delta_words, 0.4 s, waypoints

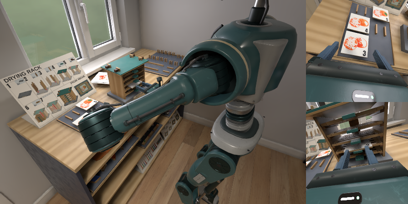R -87 556 918, -79 0 62, 62 0 79, 46. L -242 580 600, -68 62 39, 50 0 87, 106. Base. Camera 654, -1 60 80, 100 2 0

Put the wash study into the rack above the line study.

R left 26 up 1 away 22 tipaway 0 L left 7 down 42 away 4 tipaway 0 B500500500
